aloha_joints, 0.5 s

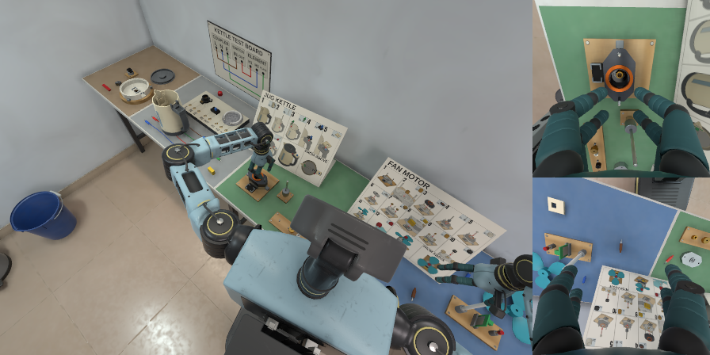R joints 116 112 -95 134 98 -105 -66, 291 -401 270, 7 6 -100, 0 100 6, 112, tips 19 -66 131, 19 66 131, -19 66 131, -19 -66 131. L joints 82 65 -93 98 -94 80 19, 476 326 119, 0 -2 -100, 97 -25 0, 34, tips 19 25 132, 19 -26 131, -19 -26 131, -19 26 131. Torso joints 687. Base. Camera -98 46 1020, 51 23 -83, 44 -90 2
[1.432, 1.135, -1.625, 1.714, -1.640, 1.389, 0.329, 0.31, 0.019, 0.025, 0.132, 0.019, -0.026, 0.131, -0.019, -0.026, 0.131, -0.019, 0.026, 0.131, 2.018, 1.949, -1.650, 2.330, 1.716, -1.841, -1.151, 1.00, 0.019, -0.066, 0.131, 0.019, 0.066, 0.131, -0.019, 0.066, 0.131, -0.019, -0.066, 0.131, 0.687, 0.000, 0.000, 0.000]

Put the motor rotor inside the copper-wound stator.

[1.503, 0.955, -1.588, 1.800, -1.496, 1.417, 0.573, 0.09, 0.019, 0.014, 0.130, 0.019, -0.014, 0.130, -0.019, -0.014, 0.130, -0.019, 0.014, 0.130, 2.018, 1.949, -1.650, 2.331, 1.716, -1.841, -1.150, 1.00, 0.019, -0.066, 0.131, 0.019, 0.066, 0.131, -0.019, 0.066, 0.131, -0.019, -0.066, 0.131, 0.687, 0.000, 0.000, 0.000]
